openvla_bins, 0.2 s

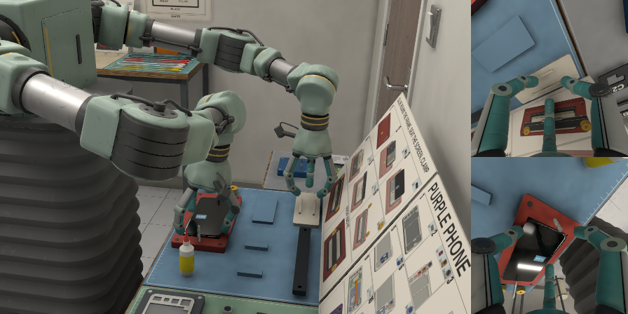R -74 129 1071, -20 89 42, -96 -25 7, 90, tips 0 -55 146, 45 26 146, -45 26 146. L 168 71 1189, -2 92 40, 17 -39 91, 42, tips 0 29 146, 25 -15 146, -25 -15 146. Base. Camera 583, 2 -92 -40

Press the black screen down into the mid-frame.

130 123 127 128 128 127 156 128 129 128 128 128 128 128 128 128 128 128 128 128 128 128 77 128 128 128 128 128 128 128 128 128 128 128 128
